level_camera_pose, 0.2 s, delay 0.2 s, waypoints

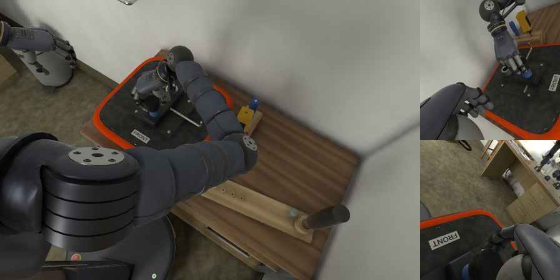R -151 732 479, 1 100 0, -100 1 2, 55, tips 15 12 124, 24 81 125, 6 81 125, -10 40 65, -21 39 59. L -403 602 505, 10 99 4, -92 10 -37, 61, tips 15 -9 125, 21 -85 126, 4 -85 125, -12 -86 122, -27 -88 109. Base. Camera 902, 5 90 43, 100 -6 0
R462683370501600500400501502055t500500500i500500500m500500500r500500500l500500500 L399651376510599504408510463061t500500500i500500500m500500500r500500500l500500500 B500500500

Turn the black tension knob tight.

R462683370501600500410501455046t500505500i500495500m501495500r500500501 L399651376509600504408510462061i500499500l500499500
